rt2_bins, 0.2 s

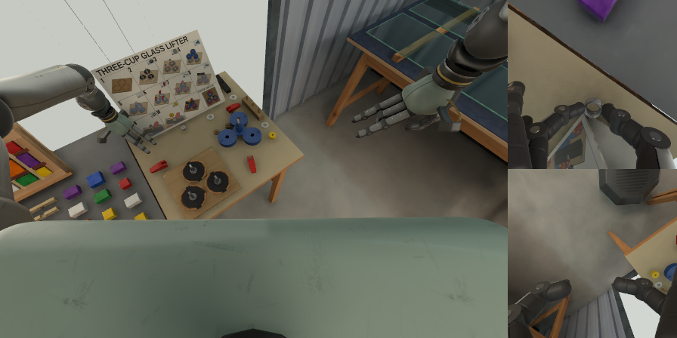R 411 -359 330, 0 0 -100, 0 100 0, 45, tips 0 -32 129, 23 101 131, 0 31 130, -23 101 131. L 577 501 38, -2 -4 -100, 42 91 -4, 18, tips 0 19 144, 23 -85 142, 0 -16 146, -23 -82 143. Base. Camera 117 0 725, 42 0 -91, -1 -100 0

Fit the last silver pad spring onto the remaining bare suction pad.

0 128 128 128 128 128 128 164 128 128 128 128 128 128 128 128 128 128 128 128 104 102 135 128 128 128 248 128 128 128 128 130 129 128 128 128 128 129 129 128 128 128
